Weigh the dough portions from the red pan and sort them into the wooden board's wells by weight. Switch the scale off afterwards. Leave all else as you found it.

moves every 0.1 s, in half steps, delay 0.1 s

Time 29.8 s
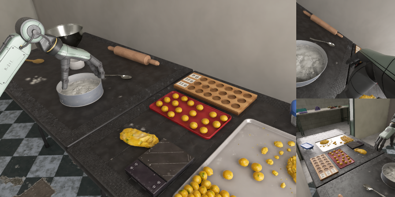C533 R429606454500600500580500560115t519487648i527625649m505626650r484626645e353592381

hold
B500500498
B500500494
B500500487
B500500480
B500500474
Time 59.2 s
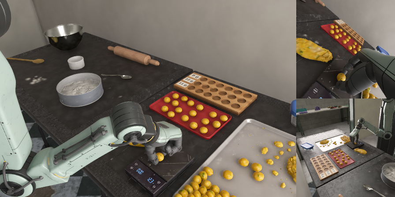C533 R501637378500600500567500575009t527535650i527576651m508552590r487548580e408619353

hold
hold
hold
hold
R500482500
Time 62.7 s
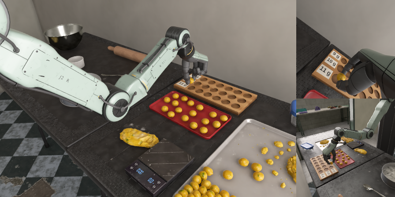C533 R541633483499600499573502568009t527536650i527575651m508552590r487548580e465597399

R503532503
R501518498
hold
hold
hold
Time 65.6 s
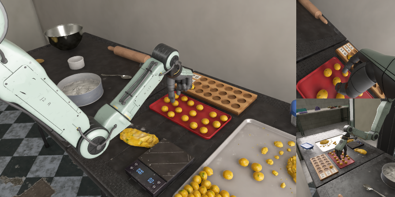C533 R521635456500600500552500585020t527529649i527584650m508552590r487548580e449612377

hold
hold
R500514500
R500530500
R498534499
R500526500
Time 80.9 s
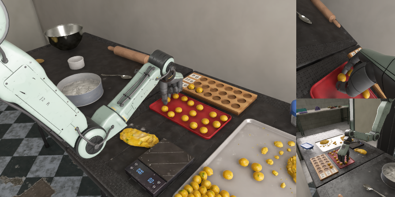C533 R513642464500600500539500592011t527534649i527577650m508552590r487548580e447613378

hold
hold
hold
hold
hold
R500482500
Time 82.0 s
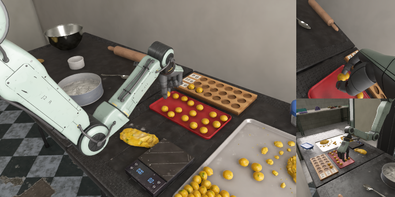C533 R513634464500600500540500592011t527535650i527577650m508552590r487548580e449612380

hold
hold
R499486491
R497474478500502500500
R493472451500504500500
R489478423498506499500
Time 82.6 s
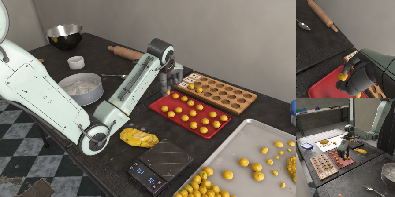C533 R513630461500600500540500591011t527535650i527577650m508552590r487548580e448612378

R487488405498510499500
R486496396499512502500
R485500392499512502500
R485502390497512501500
R486502390497512501500
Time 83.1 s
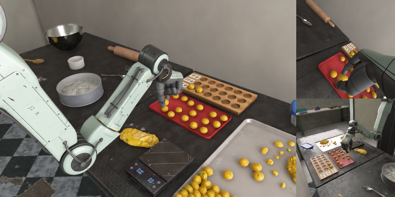C533 R509627433500600501549499587011t527535650i527577650m508552590r487548580e437618363

R485502392498512499500
R484502389497512501500
R484502389497514501500
R486502390497514501500
R485502392497512501500
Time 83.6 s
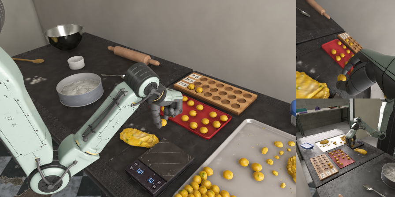C533 R505628403500600501560499580011t527535649i527577650m508552590r487548580e422619353

R486506401497510501500
R488514414497508501500
R491526432497506501500
R495534450498504499500
R496534473498504499500
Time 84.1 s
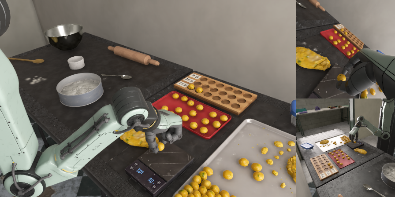C533 R501631380500600501566499575011t527535649i527577650m508552590r487548580e411619353

R497530489
R499518497
hold
R500500500
hold
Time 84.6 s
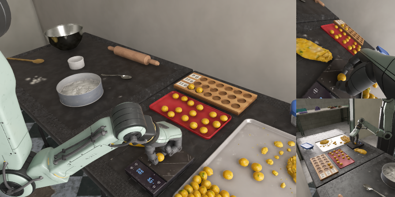C533 R501637378500600500567500574011t527535649i527577650m508552590r487548580e408619353

Rt500494500i500507500
hold
hold
hold
hold
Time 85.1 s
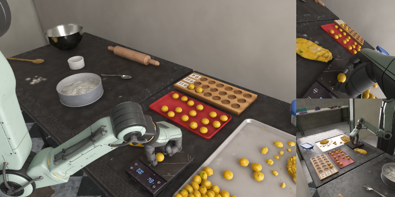C533 R501637377500600500567500574020t527529650i527583650m508552590r487548580e408619353

hold
hold
hold
hold
hold
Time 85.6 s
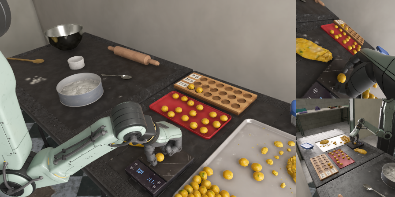C533 R501637377500600500567500574020t527529649i527584650m508552590r487548580e408619353

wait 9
Rt500508500i500491500
hold
hold
hold
hold
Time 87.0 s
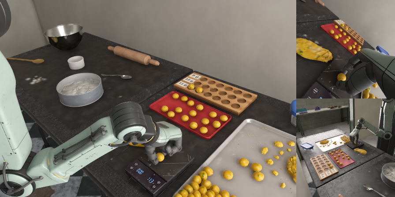C533 R501637377500600500567500574009t527536650i527576650m508552590r487548580e408619353

hold
hold
hold
hold
R500482500
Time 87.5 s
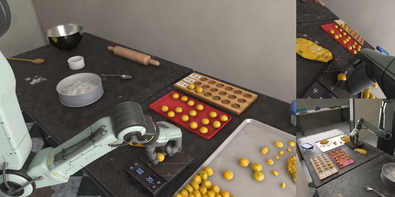C533 R501636377500600500567500574009t527536650i527575650m508552590r487548580e408619353

R500464500
R502460501
R502466501
R500480500
hold
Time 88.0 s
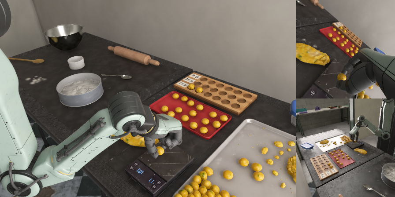C533 R501628378500600500567500574009t527536650i527575650m508552590r487548580e414619353

hold
hold
R508498513
R520498530
R530498550
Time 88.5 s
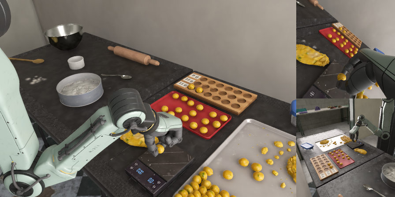C533 R502628380500600500567500574009t527536650i527575650m508552590r487548580e416619353

R541498566
R548500579
R554500587500502500500
R555500590
R555498590
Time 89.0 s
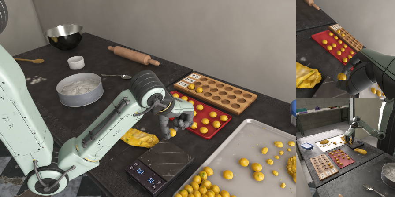C533 R515628400499600499567501574009t527536650i527575650m508552590r487548580e433619357

R555498590503502499500
R555500590
R555500590
R557498590
R557498590503502497500
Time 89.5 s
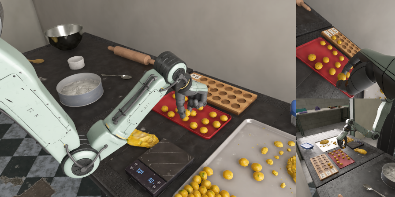C533 R530628425499600499568501573008t527536650i527575650m508552590r487548580e450614368

R555500588
R555500588501502498500
R557500590
R557500590
R556502586503502499500
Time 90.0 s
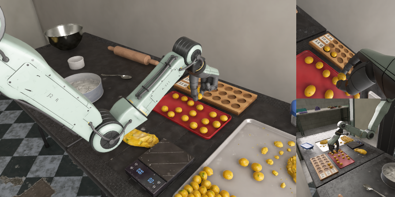C533 R546628450499600499569501572008t527536650i527575650m508552590r487548580e465604383

R550510578
R541520566
R527534545
R515542524
R508540509
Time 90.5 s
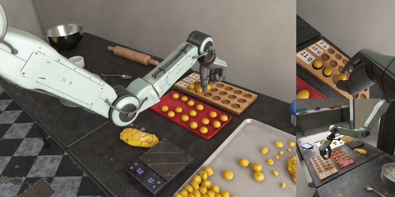C533 R556634467499600499569501572008t527536650i527575650m508552590r487548580e473596392

R504530499
R501518496
hold
R500500500
hold
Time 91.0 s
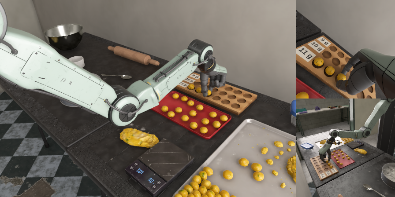C533 R557639468500600500569500572008t527536650i527575650m508552590r487548580e472597392

Rt500493500i500508500
hold
Ri500507500
hold
hold
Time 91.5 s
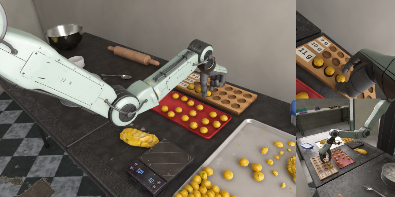C533 R557639468500600500570500572019t527529650i528583650m508552590r487548580e472597392

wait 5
R500486500
R497470497
R483456488500492500500
R465452478500482500500
R448464466500474500500
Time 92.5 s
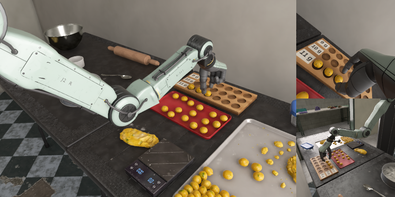C533 R554632466500600500566500575019t527529650i528583650m508552590r487548580e471598390

R435480455500468500500
R430492452499466502500
R431500452499466502500
R431506454499466502500
R433510455497466501500
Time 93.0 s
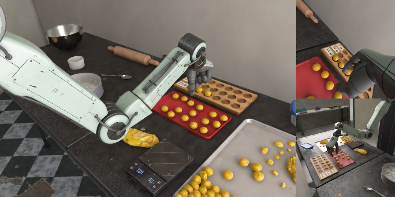C533 R537628454501600501541499591019t527529650i528583650m508552590r487548580e462607380

R440518459497470501500
R450528467499476504500
R469532479499484504500
R488528492499492502500
R496518499
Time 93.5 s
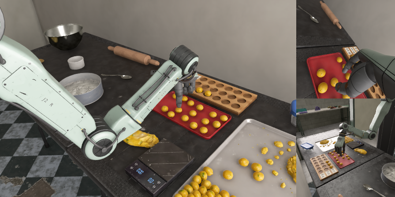C533 R524634446501600500521500598019t527529650i528583650m508552590r487548580e455611374

hold
hold
hold
R500514500
R498530499
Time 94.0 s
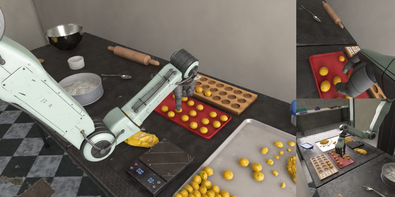C533 R524636446500600500520500598019t527529650i527583650m508552590r487548580e455611374

R498532499
R500526500
R500516500
hold
hold
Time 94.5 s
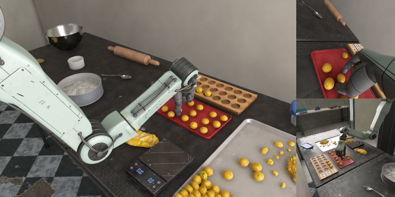C533 R524642446500600500520500598019t527529650i528583650m508552590r487548580e453612373

Rt500507500i500491500
hold
hold
hold
hold
hold
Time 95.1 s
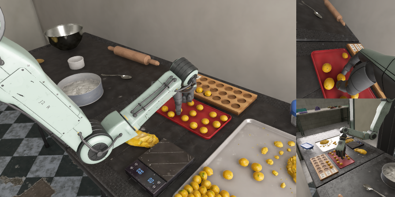C533 R524642446500600500520500598009t527535650i528575650m508552590r487548580e453612373

hold
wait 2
R500482500
R500464500
R500460500
R500466500
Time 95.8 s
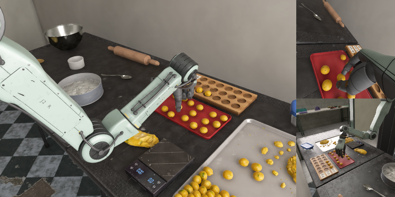C533 R524636446500600500520500598009t527535650i528575650m508552590r487548580e454611373

R500480500
hold
hold
R498486493
R494474481500504500500
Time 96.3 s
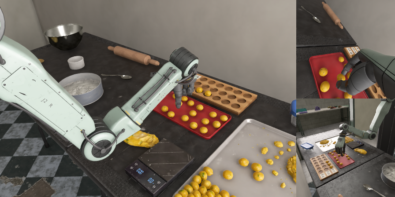C533 R523633445500600500520500598009t527535650i527575650m508552590r487548580e455611374

R485472457500510500500
R476480431499514502500
R472488413500516500500
R468494403500520500500
R467498401499522502500
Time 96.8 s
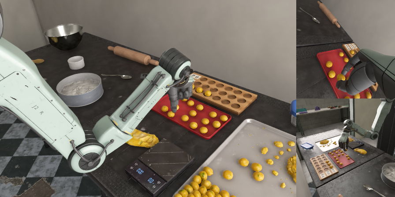C533 R517627426501600501534499594009t527536650i527575650m508552590r487548580e445616364

R468502399497524501500
R466502398497524501500
R466502398497524501500
R468502399497524501500
R469502401497524501500
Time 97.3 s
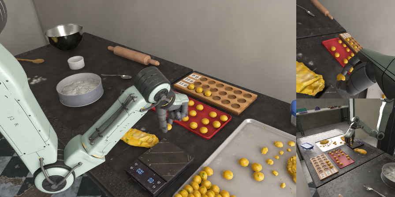C533 R508627398500600501554499584009t527536650i527575650m508552590r487548580e426619354

R470508410497520501500
R473516422497516501500
R480526439497512501500
R486534458497508501500
R493534477498506499500
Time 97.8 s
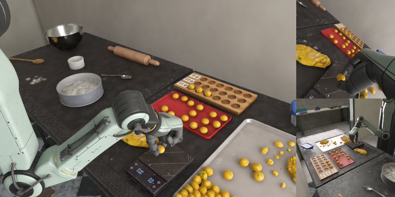C533 R501633379500600501565500576009t527536650i527575650m508552590r487548580e412619353

R497528491
R499516497
hold
hold
hold
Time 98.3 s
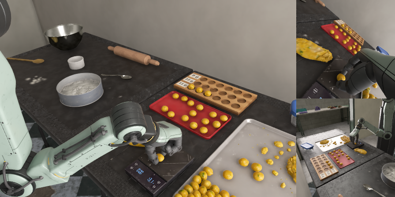C533 R501636378500600500566500575009t527536650i527575650m508552590r487548580e408619353

Rt500493500i500509500
hold
hold
hold
hold
